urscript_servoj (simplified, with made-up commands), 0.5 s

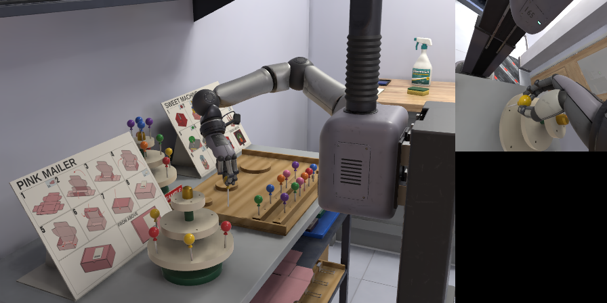R joints 113 40 70 105 -37 -76 -86, 374 -26 201, 0 0 -100, -75 66 0, 18, tips 13 22 104, 21 53 106, 6 52 105, -8 36 47. Torso joints 826. Base. Camera -163 1025 676, 43 -84 -32, -90 -44 -3
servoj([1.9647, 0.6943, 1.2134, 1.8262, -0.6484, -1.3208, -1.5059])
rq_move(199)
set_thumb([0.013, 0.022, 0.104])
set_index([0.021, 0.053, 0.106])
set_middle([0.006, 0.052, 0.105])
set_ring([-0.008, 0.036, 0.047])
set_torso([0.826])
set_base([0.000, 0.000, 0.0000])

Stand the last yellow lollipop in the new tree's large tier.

servoj([1.9084, 0.5300, 1.2327, 1.7043, -0.6445, -1.3559, -1.6116])
rq_move(245)
set_thumb([0.015, 0.043, 0.097])
set_index([0.018, 0.040, 0.101])
set_middle([0.005, 0.044, 0.101])
set_ring([-0.008, 0.035, 0.048])
set_base([0.000, 0.000, 0.0001])
